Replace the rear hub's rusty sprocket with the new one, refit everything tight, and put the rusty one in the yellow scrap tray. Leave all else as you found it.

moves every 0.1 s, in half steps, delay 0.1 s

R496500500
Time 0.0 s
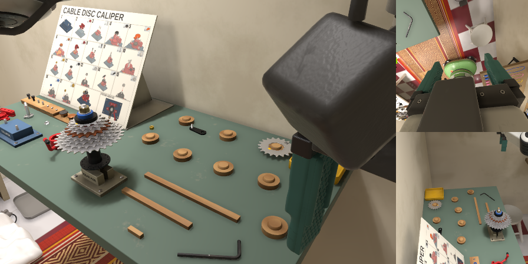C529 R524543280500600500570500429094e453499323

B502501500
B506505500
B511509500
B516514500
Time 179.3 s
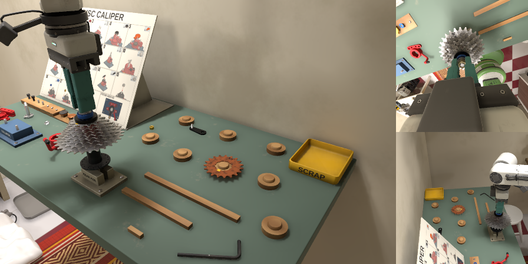C529 R445559381500600500558500419016e368481362

R498504499502622501500
R498504499502622501500
R498504499500622500500
R498504499500620500500
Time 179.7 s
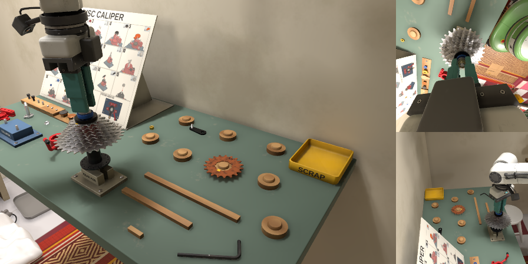C529 R445559381500600500475500403016e369474364

R498504499502618501500e505488504
R500504500502616501500e499494502
R500504500500616500500
R500504500500616500500e498500499
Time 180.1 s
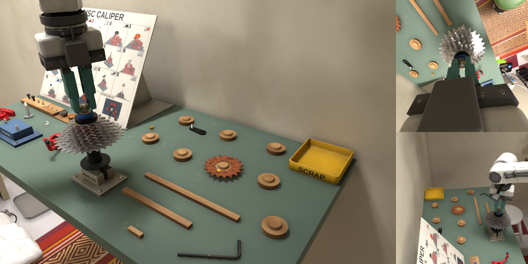C529 R445559381500600500416500446016e370470366

R500504500502618501500e498502499
R500504500502616501510
R500504500500586500509
R500504500500542500500
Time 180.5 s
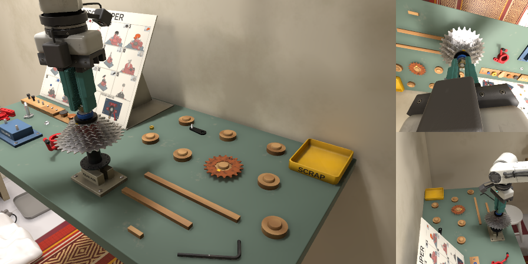C529 R445559381500600500406500535016e371469366

R500502500500478500500e491524490
R500500500500420500500
R500500500500386500500
R500504500500380500500
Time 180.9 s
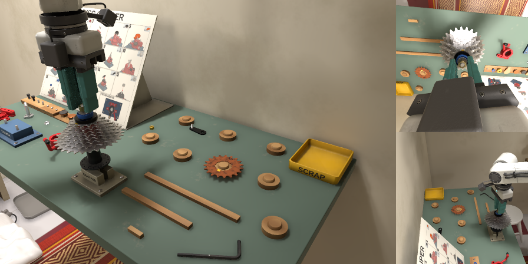C529 R445559381500600500404500528025e369472365

R502502501500380500500
R500502500500378500500e495532487
R500502500500378500500
R500502500500380500500
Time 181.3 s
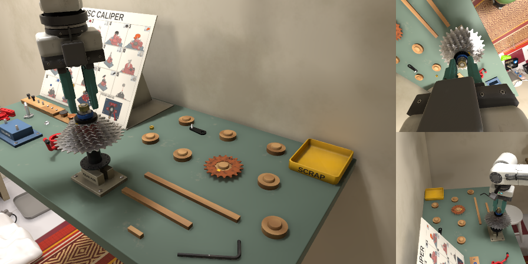C529 R445559381500600500416500445025e368480362

R500502500500380500500
R500502500500380500500
R501502498500380500500e500540485
R500502500500380500500
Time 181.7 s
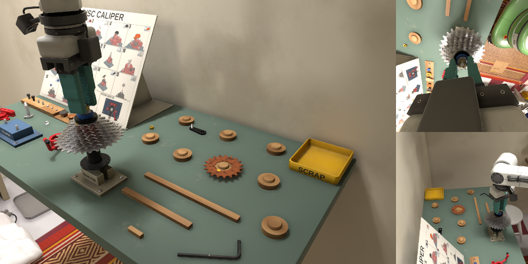C529 R445559381501600500487500401025e367489358

R500502500500378500500
R500502500500378500500e505544483
R501502498498380499500
R501502498498380499500
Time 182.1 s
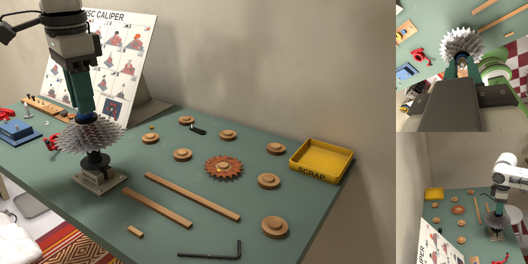C529 R445559381500600501568500426025e367499354

R500502500500380500500
R500502500499380502500
R500502500500380500500e517550479
R500504500500380500500
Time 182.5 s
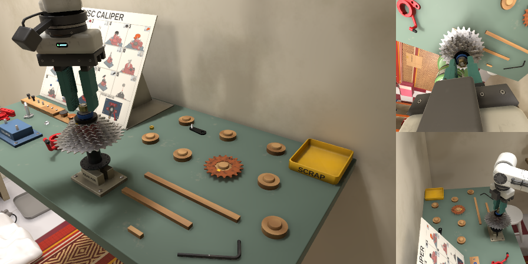C529 R445559381500600500600500503025e369510349

R500502500500380500500
R500502500500378500500e530558476
R500502500500378500500
R500502500500382500475
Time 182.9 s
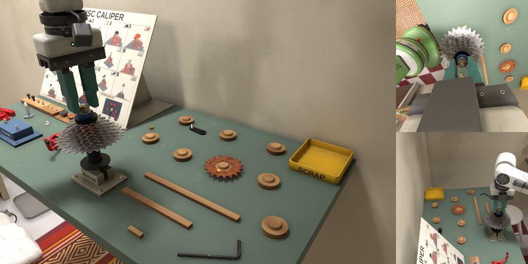C529 R445559381500600500562500578025e374522344

R501502498500416500500e523534486
R501502498500456500500e504502502
hold
hold
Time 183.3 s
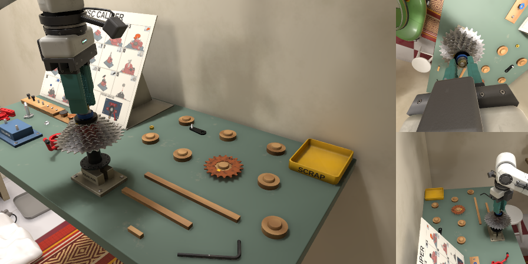C529 R445559381500600500508500600025e379529340

R500504500500500500500
hold
hold
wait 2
R500504500500548500500
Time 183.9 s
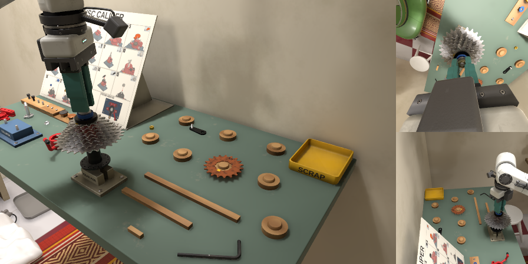C529 R445559381500600500504500600016e379529340

R500504500500596500500e470448526
R500504500500620500500
R500504500500622500500
R500504500500622500500e474436530
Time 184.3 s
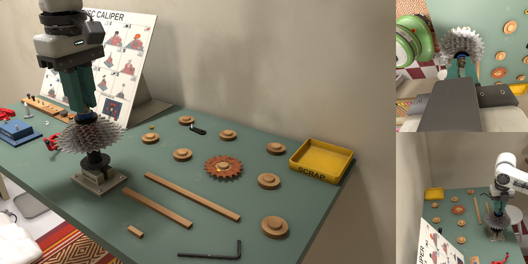C529 R445559381501600500564500577016e374521344

R500504500502620501500
R500504500502620501500
R501504498500620500500
R501504498500620500500e488440528
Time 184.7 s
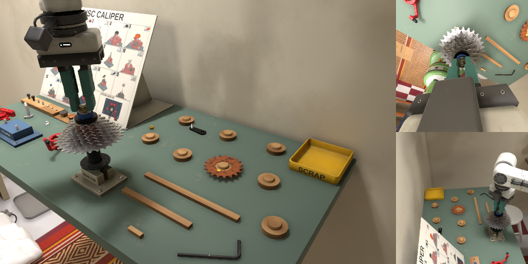C529 R445559381501600500600499501016e369509350

R500504500502622501500
R500504500502622501500
R500504500502620501500
R500504500500620500500
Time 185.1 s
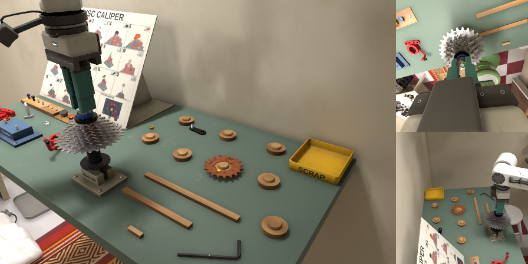C529 R445559381501600500566500425016e367498355

R500504500500620500500
R500504500502622501500e502448522
R500504500502622501500
R500504500502620501500
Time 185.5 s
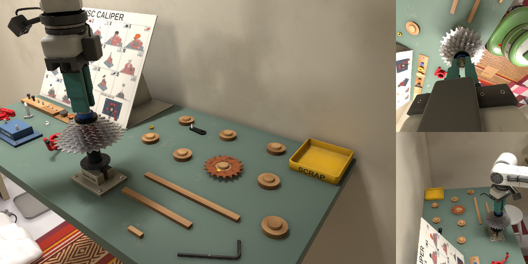C529 R445559381501600500496500400016e367488359

R500504500502620501500
R500504500500620500500
R500504500500622500500
R500504500502622501500e508456516
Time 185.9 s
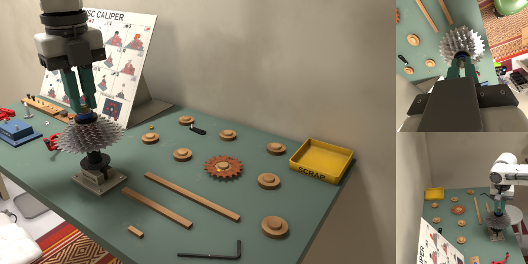C529 R445559381500600500415500447016e368479362

R500504500502620501500
R500504500500620500500
R500504500500614500510
R500504500500578500509
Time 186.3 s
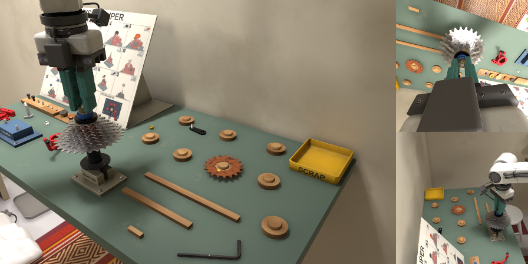C529 R445559381500600500405500530016e370472365

R500504500500530500500
R500504500500464500500
R500504500500410500500
R500502500500384500500e491524490
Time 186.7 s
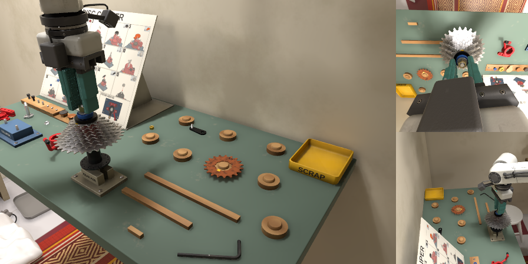C529 R445559381500600500409500542026e370470366

R500500500500380500500
R500500500500380500500
R500502500500378500500
R500502500500378500500
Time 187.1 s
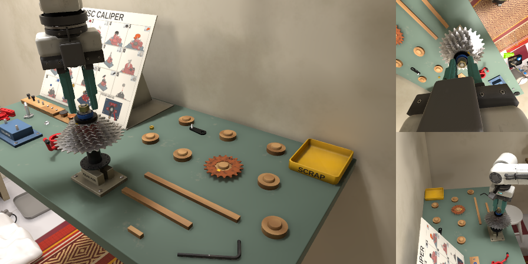C529 R445559381500600500408500461025e368477363

R500502500500380500500
R501502498500380500500
R500504500500380500500
R500504500499380502500
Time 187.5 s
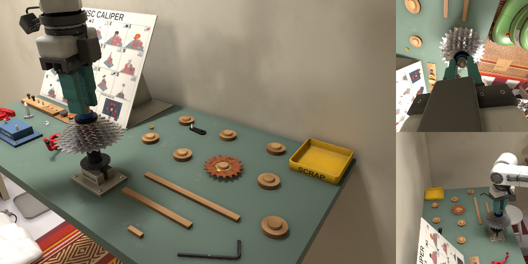C529 R445559381501600500481500402025e367485360

R500502500499380502500e502538486
R500502500500378500500
R500502500500378500500
R501504498500380500500e505546483
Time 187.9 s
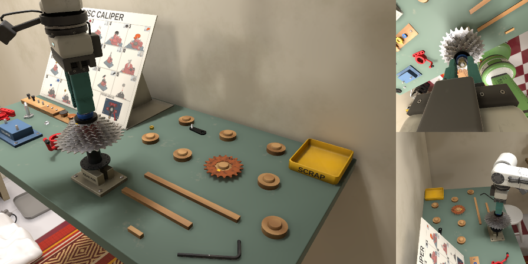C529 R445559381500600500554500416025e367494356

R500502500500380500500
R498502499500380500500
R500502500500380500500
R500502500500380500500e517552479
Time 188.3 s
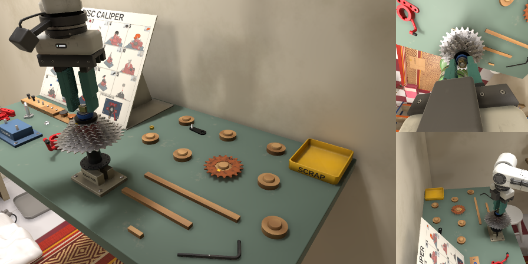C529 R445559381500600500600500497025e368505351

R500502500500380500500
R500502500500380500500
R500502500500378500500e528556475
R501502498500378500500
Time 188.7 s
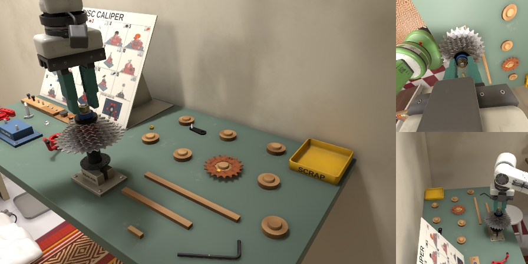C529 R445559381500600500567500574025e372517346

R501502498500386500475e532552476
R500502500500424500500e518528488
R500502500500464500500e502502501
hold
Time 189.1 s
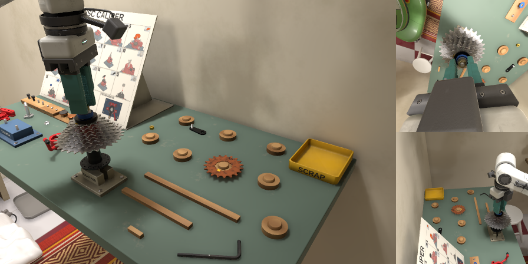C529 R445559381500600500507500600025e377527341

R500502500500498500500
R500502500
hold
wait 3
R500502500500548500500
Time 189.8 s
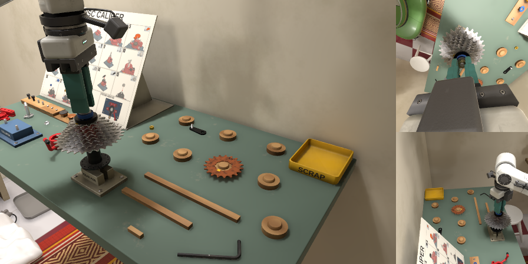C529 R445559381500600500505500600016e377527342

R500502500500596500500e471448527
R500502500500618500500
R500502500500620500500
R500502500500620500500e477436529
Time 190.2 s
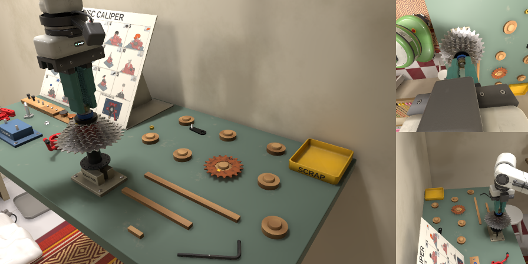C529 R445559381500600500564500577016e373519345

R501502498500620500500
R501502498502620501500
R501502498502622501500
R501502498500622500500e488438528
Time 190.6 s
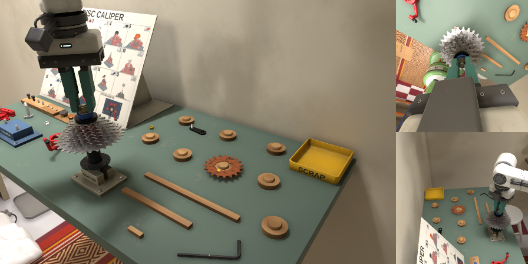C529 R445559381500600500599499512016e369507351

R501502498499620502500
R500502500500620500500
R500502500500620500500
R500502500502622501500
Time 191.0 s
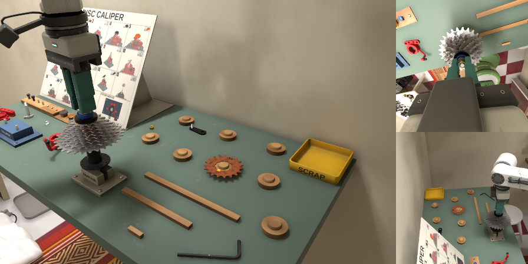C529 R445559381501600500566499425016e367495356

R500502500502622501500
R500502500502620501500e502448520
R500502500502620501500
R500502500502620501500
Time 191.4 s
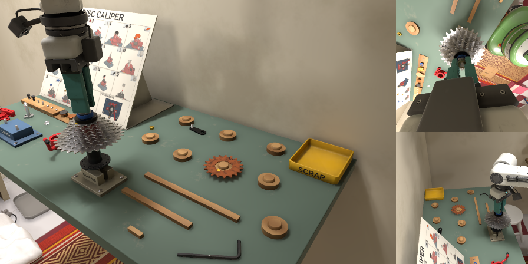C529 R445559381500600500485500401016e367486360

R500502500500620500500
R500502500500622500500
R500502500500622500500
R500502500502620501500e509460515
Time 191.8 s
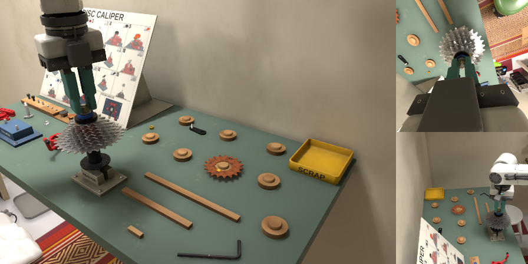C529 R445559381500600500415500447016e368478363

R500502500500620500500
R500502500500618500500
R500502500500612500510e502482505
R500502500500578500509
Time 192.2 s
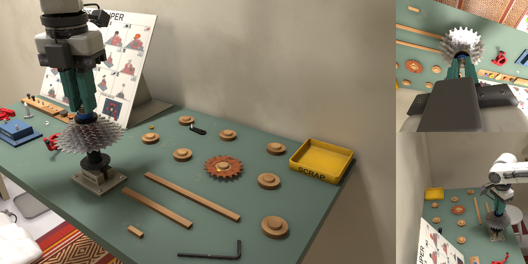C529 R445559381500600500404500529016e370471366

hold
R500502500501470498500
R500502500501416498500
R500502500500386500500
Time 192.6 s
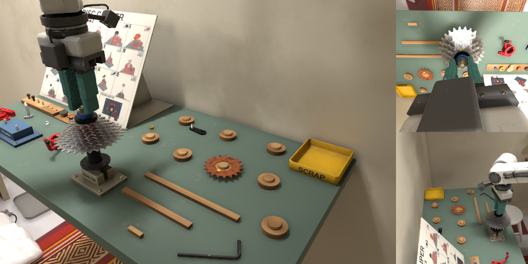C529 R445559381500600500407500536025e370470366

R500502500500380500500
R500502500500378500500
R500502500500378500500e495534487
R501502498500380500500
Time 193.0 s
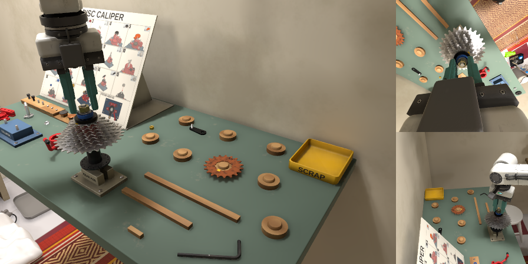C529 R445559381500600500412501452025e368478363

R500502500500380500500
R500502500500380500500e497538486
R500502500498380499500
R501502498498380499500
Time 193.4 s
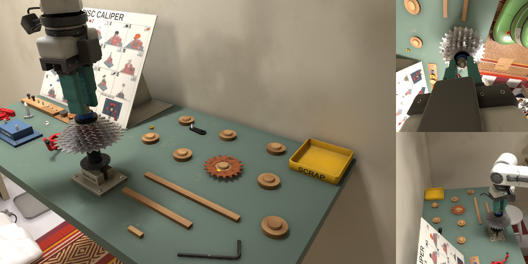C529 R445559381500600500479500402025e367486359

R500502500500378500500
R500502500499378502500e502544484
R500502500500380500500
R500502500500380500500
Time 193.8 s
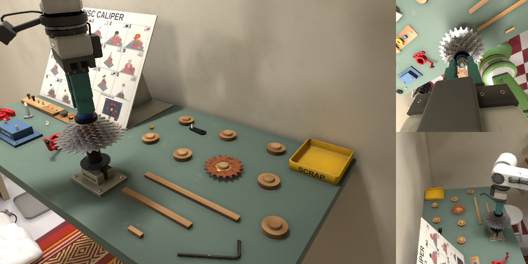C529 R445559381500600500561500421025e367496355

R501502498500380500500e508548480
R500502500500380500500
R500504500500380500500
R500504500500380500500e518554477
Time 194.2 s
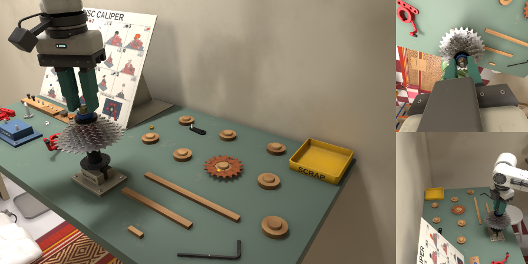C529 R445559381500600500600500495025e368507351

R500502500500380500500
R500502500500378500500e523554477
R501502498500378500500
R500502500500380500500
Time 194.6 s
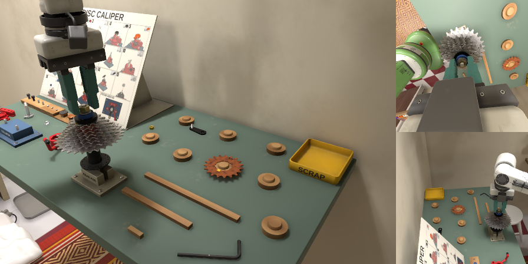C529 R445559381500600500568500573025e373519345

R500502500500386500475e534554475
R500502500500418500500e521530487
R500502500500460500500e504504500
R500502500500488500500
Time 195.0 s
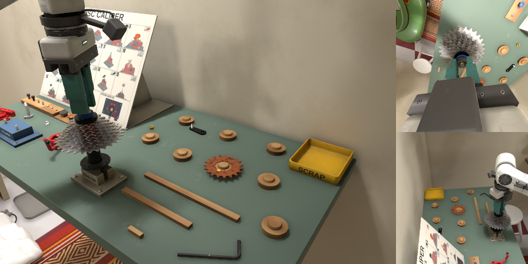C529 R445559381500600500507500600017e379529340

hold
R500502500500500500500
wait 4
R500502500500548500500
R500502500500596500500e470448526
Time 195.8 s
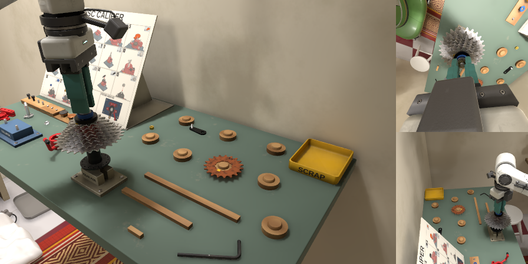C529 R445559381500600500505500600016e378529341

R500502500500618500500
R500504500502620501500e467434532
R500504500502622501500
R500504500500622500500
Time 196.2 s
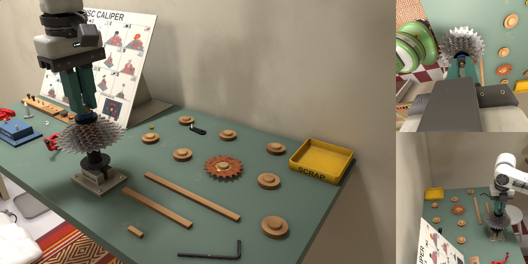C529 R445559381500600500564500577016e372517346

R500502500500620500500
R500502500500620500500e486438529
R500502500502620501500
R500502500502620501500
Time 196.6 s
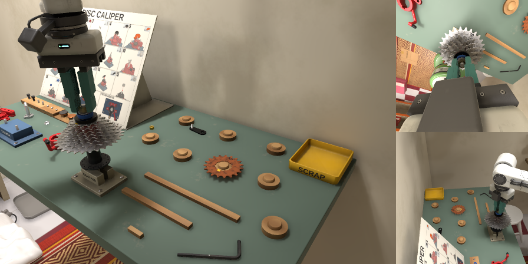C529 R445559381501600500600499490016e368505351

R500502500502620501500
R500502500500622500500
R500502500500622500500e499444523
R500502500502620501500
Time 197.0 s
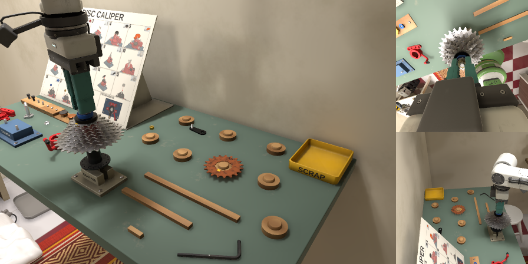C529 R445559381501600500566500425016e367495356

R500502500502620501500
R500502500502620501500
R500502500502620501500
R500502500500620500500
